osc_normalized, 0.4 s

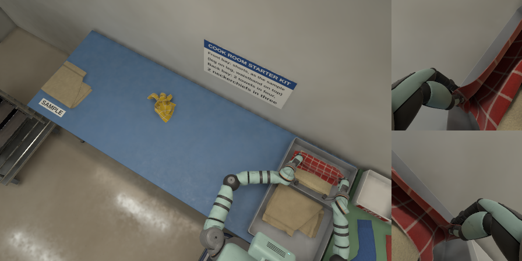R 779 -229 97, 53 1 -85, 85 5 53, 0, tips 13 38 104, 19 43 106, 4 37 104. L 772 32 98, 53 1 -85, -84 16 -52, 0, tips 13 -41 103, 19 -44 106, 3 -39 103. Base. Camera 124 283 1707, 28 20 -94, 53 -85 -2

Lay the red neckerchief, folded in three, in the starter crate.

[-0.098, -0.002, -0.029, 0.000, 0.000, 0.000, 1.00, 0.000, 0.000, 0.000, 0.000, 0.000, 0.000, 0.000, 0.000, 0.000, -0.102, -0.005, -0.028, 0.000, 0.000, 0.000, 1.00, 0.000, 0.000, 0.000, 0.000, 0.000, 0.000, 0.000, 0.000, 0.000, 0.000, 0.000, 0.000]
